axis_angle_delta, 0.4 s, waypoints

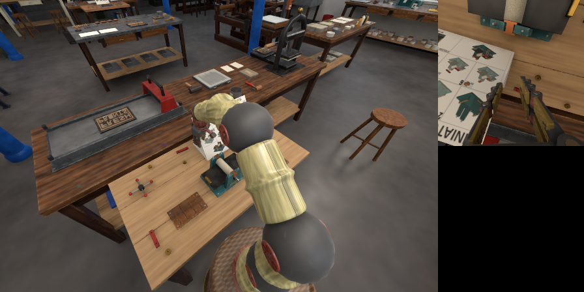R 689 -78 190, 30 -4 -95, -41 89 -17, 38. Base. Head -29 48. Camera 47 153 906, 58 -32 -75, -48 -88 0

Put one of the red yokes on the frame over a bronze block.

position: 3.3 1.9 0.3; rotation: 0.33 -0.10 -0.94 25.2
base: 0.0 0.0 0.0
